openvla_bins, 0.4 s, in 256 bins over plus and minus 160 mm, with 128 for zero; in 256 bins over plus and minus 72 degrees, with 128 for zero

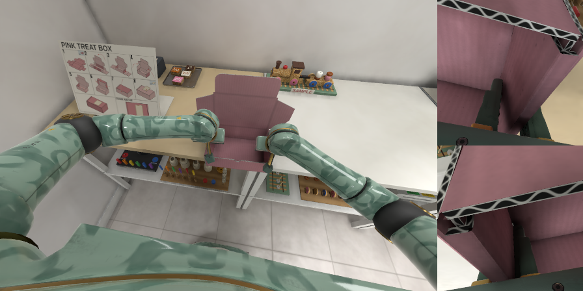R 191 9 637, 6 11 99, -99 -10 7, 10. L -29 -19 642, 7 16 98, -99 -9 9, 19. Base. Head 10 55. Camera 1331, 0 -57 -82

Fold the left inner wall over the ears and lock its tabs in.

128 128 128 128 128 128 20 125 126 125 128 128 128 14 128 128 128 128 128
